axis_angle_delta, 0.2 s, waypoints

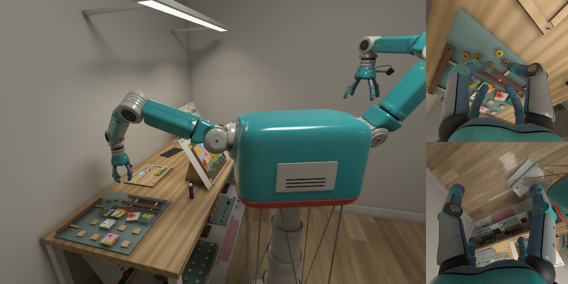R 279 -396 464, 0 0 -100, 0 100 0, 126, tips 0 -73 123, 72 0 123, 0 72 123, -72 0 123. L 215 735 127, -2 -2 -100, 91 -42 -1, 49, tips 0 31 123, 31 0 123, 0 -31 123, -31 0 123. Base. Camera -757 287 654, 94 1 -35, -1 -100 -4

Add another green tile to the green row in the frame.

right position: 0.0 0.0 0.0; index: 0.0 0.0 0.0; ring: 0.0 0.0 0.0
left position: -5.7 2.4 -0.2; rotation: 0.32 -0.27 -0.91 1.0; gripper: 5.0; thumb: 0.0 0.0 0.0; index: 0.0 0.0 0.0; middle: 0.0 0.0 0.0; ring: 0.0 0.0 0.0
base: 0.0 0.0 0.0
